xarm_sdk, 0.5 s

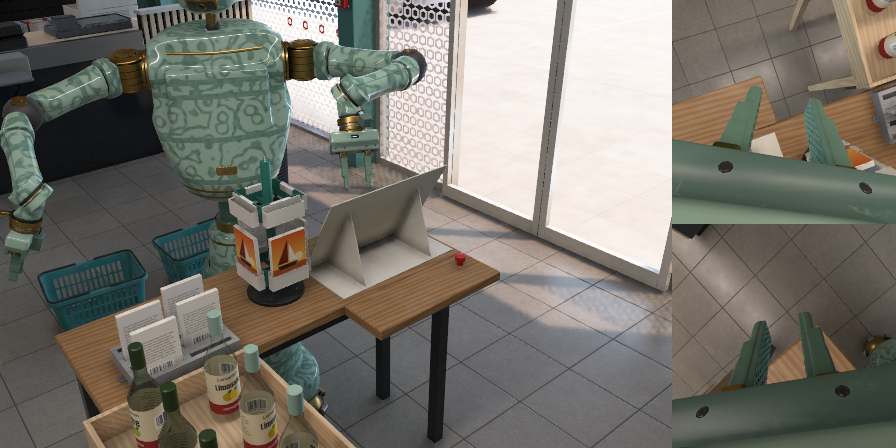R 508 -489 980, 1 -38 -92, -100 -1 0, 26. L 518 320 1140, 47 0 -88, 0 -100 0, 40. Base. Camera 1939 117 1772, -88 9 -46, 12 99 -3
right.set_servo_cartesian([507.5, -489.1, 980.2, -179.7, -22.4, -89.4])
right.set_gripper_position(204)
left.set_servo_cartesian([518.0, 319.9, 1140.3, -179.9, -27.8, -0.1])
left.set_gripper_position(306)
base.move(0.0, 0.0, 0.0)

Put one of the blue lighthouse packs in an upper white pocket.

right.set_servo_cartesian([507.5, -489.0, 980.4, -179.7, -22.5, -89.4])
left.set_servo_cartesian([517.8, 319.6, 1140.1, -179.8, -27.8, -0.2])
base.move(1.1, 0.1, 8.1)
